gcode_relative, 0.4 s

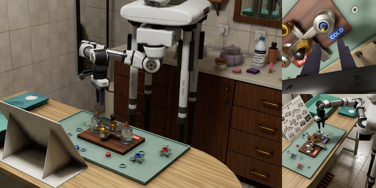R 628 -132 180, 0 1 -100, -67 -74 -1, 31. Base. Camera 2271 661 935, -88 -31 -36, -35 94 3

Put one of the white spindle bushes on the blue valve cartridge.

G91 G1 X-25.4 Y-61.6 Z-59.4 A-0.1 B0.0 C27.0 S31.3
